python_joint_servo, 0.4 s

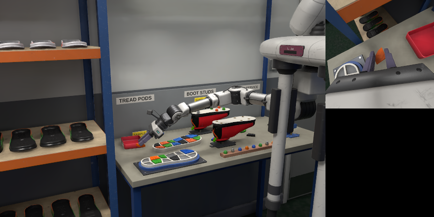R joints -17 90 -100 89 -116 35 34, 521 660 81, 5 76 -65, 100 -5 2, 27. Torso joints 630. Base. Camera -907 768 597, 96 -15 -23, -16 -99 -2
arm.servo_j([-0.301, 1.574, -1.741, 1.551, -2.032, 0.615, 0.589])
arm.gripper.move(0.027)
torso.move(0.630)
base.move(0.000, 0.000, 0.000)

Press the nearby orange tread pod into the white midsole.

arm.servo_j([-0.320, 1.582, -1.687, 1.771, -2.178, 0.756, 0.843])
arm.gripper.move(0.017)
torso.move(0.623)
